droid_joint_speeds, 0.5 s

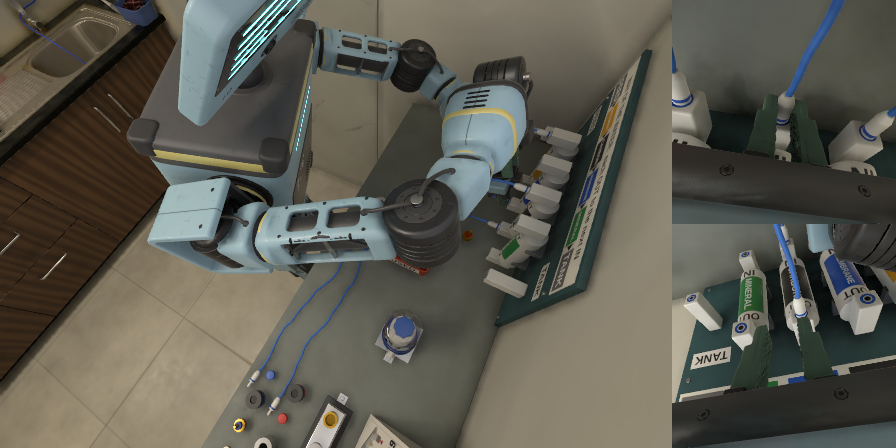R joints 117 5 -98 78 82 -89 96, 548 -7 333, 38 -17 -91, 42 91 0, 25. L joints 85 11 -96 54 72 -54 25, 634 73 64, 33 -14 -93, 40 91 1, 13. Torso joints 502. Base. Camera 292 -451 935, -15 42 -89, 99 12 -12

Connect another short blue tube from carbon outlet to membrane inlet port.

[0.00, 0.00, 0.00, 0.00, 0.00, 0.00, 0.00, 0.77, 0.00, 0.00, 0.00, 0.00, 0.00, 0.00, 0.00, 0.76, 0.000, 0.000, 0.000, 0.000]
